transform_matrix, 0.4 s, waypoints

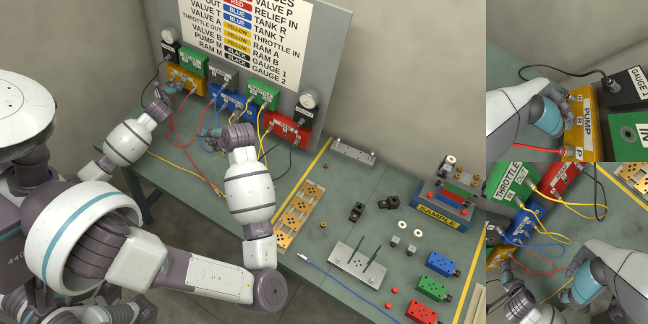R 593 -67 1027, -6 93 -35, 40 -30 -87, 16, tips 22 32 153, 23 83 155, 9 55 93. L 841 273 903, 97 -12 -21, -1 -88 48, 0, tips 22 -53 151, 33 -64 153, 9 -81 154. Base. Camera -68 -651 2067, 50 32 -80, 56 -83 2
right matrix: 0.915 0.400 -0.060 0.593 0.194 -0.302 0.933 -0.067 0.355 -0.865 -0.354 1.027; gripper: 0.016; thumb: 0.022 0.032 0.153; index: 0.023 0.083 0.155; middle: 0.009 0.055 0.093
left matrix: 0.238 -0.005 0.971 0.841 0.467 -0.876 -0.119 0.273 0.851 0.482 -0.206 0.903; gripper: 0.000; thumb: 0.022 -0.053 0.151; index: 0.033 -0.064 0.153; middle: 0.009 -0.081 0.154
base: 0.000 0.000 0.000

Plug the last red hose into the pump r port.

right matrix: 0.915 0.398 -0.061 0.594 0.194 -0.302 0.933 -0.066 0.354 -0.866 -0.354 1.026; middle: 0.009 0.055 0.094
left matrix: 0.243 0.000 0.970 0.849 0.553 -0.821 -0.138 0.274 0.797 0.570 -0.199 0.901; thumb: 0.025 -0.079 0.139; index: 0.031 -0.052 0.148; middle: 0.008 -0.064 0.147
